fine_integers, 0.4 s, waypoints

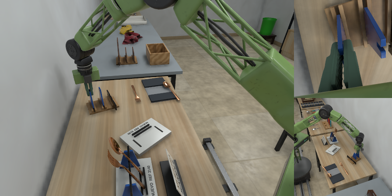R 992 178 76, 0 0 -100, -39 -92 0, 6. Base. Camera 247 581 582, 56 -62 -55, -74 -67 -1
99163,17783,7589,-30776,6282,-61,555,0,0,0

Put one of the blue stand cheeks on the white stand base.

99022,17790,9084,-30774,6282,-62,0,2,-4,1
